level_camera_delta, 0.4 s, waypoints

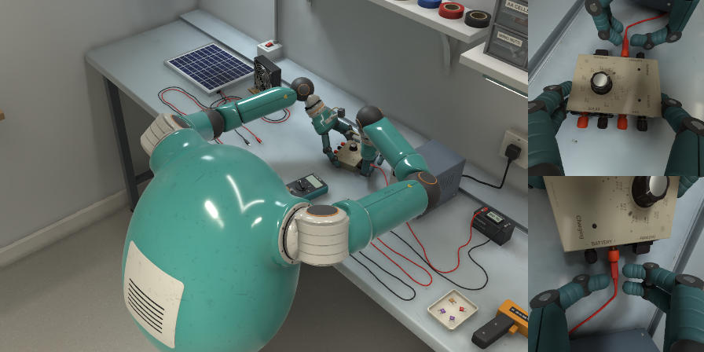R 317 1132 1379, 19 94 29, 53 -34 78, 14, tips 0 -16 129, 12 15 130, -12 15 130. L 238 1125 1442, 57 74 -36, -54 1 -84, 103, tips 0 60 146, 12 -60 147, -12 -60 147. Base. Camera 1147, -1 65 76, 100 1 0

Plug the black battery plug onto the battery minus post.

R486466477493505506499t500501500i500499500m500499500 L500501500500500500485t500453495i500541497m500540498 B500500500
